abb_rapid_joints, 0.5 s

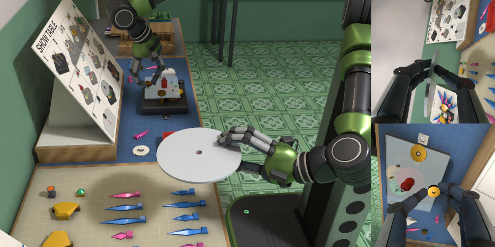R joints -13 32 36 -6 -107 -8, 538 -129 81, 0 0 -100, 93 36 0, 19, tips 0 -19 146, 12 18 147, -12 17 147. L joints 67 -13 77 61 -80 -115, 384 335 177, 88 -45 17, 15 -8 -98, 0, tips 0 9 144, 12 -7 146, -12 -6 146. Torso joints 825. Base. Camera 528 928 625, -9 -83 -56, -100 9 2
T_ROB_R: MoveAbsJ [-12.8,32.2,35.6,-5.9,-107.1,-8.2], vmax, fine, tool0;
T_ROB_R: g_MoveTo 18.8;
T_ROB_R: Set_thumb [0.0,-18.7,146.1];
T_ROB_R: Set_index [11.5,17.5,146.6];
T_ROB_R: Set_middle [-11.5,16.9,146.8];
T_ROB_L: MoveAbsJ [66.6,-13.3,77.0,61.2,-80.4,-114.8], vmax, fine, tool0;
T_ROB_L: g_MoveTo 0.0;
T_ROB_L: Set_thumb [0.0,8.6,143.8];
T_ROB_L: Set_index [11.5,-7.2,145.5];
T_ROB_L: Set_middle [-11.5,-6.5,145.7];
Set_torso [825.2];
Set_base [0.0,0.0,0.0];

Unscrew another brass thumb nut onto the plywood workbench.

T_ROB_R: MoveAbsJ [-17.0,27.2,43.9,-25.4,-102.1,-39.6], vmax, fine, tool0;
T_ROB_R: g_MoveTo 0.0;
T_ROB_R: Set_thumb [0.0,3.6,135.7];
T_ROB_R: Set_index [11.5,1.0,140.5];
T_ROB_R: Set_middle [-11.5,0.6,140.5];
T_ROB_L: MoveAbsJ [66.6,-13.3,77.0,61.3,-80.4,-114.9], vmax, fine, tool0;
T_ROB_L: Set_thumb [0.0,-17.1,128.5];
T_ROB_L: Set_index [11.5,19.5,129.0];
T_ROB_L: Set_middle [-11.5,15.7,133.5];
Set_base [0.2,-0.1,0.0];
